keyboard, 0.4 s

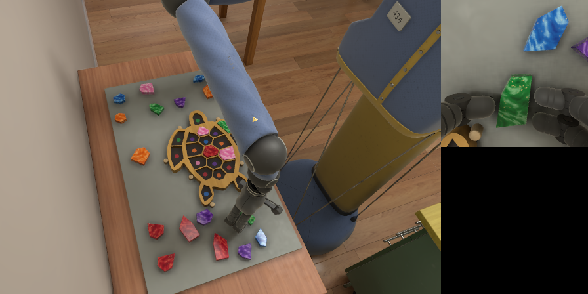R 150 931 352, -2 100 -2, -65 -3 -76, 40, tips 0 -32 159, 15 30 160, -15 30 160. Camera 1813, 6 84 53, 100 -8 0

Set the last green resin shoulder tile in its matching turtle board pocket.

> f1
